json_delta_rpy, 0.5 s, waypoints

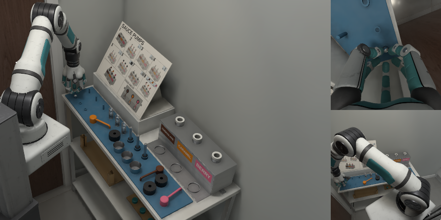R 586 303 60, 0 0 -100, 9 100 0, 27, tips 0 -21 147, 21 -7 147, 13 17 147, -12 17 147, -20 -6 146. Base. Camera -564 -906 1330, 66 39 -64, 57 -82 9

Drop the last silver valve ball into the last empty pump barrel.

{"arm": {"position": {"x": 0.6, "y": -0.7, "z": -22.2}, "rotation": {"roll": 0.1, "pitch": 0.0, "yaw": 0.0}, "thumb": {"thumb_x": 0.0, "thumb_y": 0.1, "thumb_z": 0.0}, "index": {"index_x": -0.1, "index_y": 0.0, "index_z": 0.0}, "middle": {"middle_x": -0.2, "middle_y": -0.2, "middle_z": -0.1}, "ring": {"ring_x": 0.1, "ring_y": 0.0, "ring_z": 0.0}, "little": {"little_x": -0.4, "little_y": 0.0, "little_z": 0.1}}, "base": {"forward": 0.0, "left": 0.2, "turn_left": 0.0}}
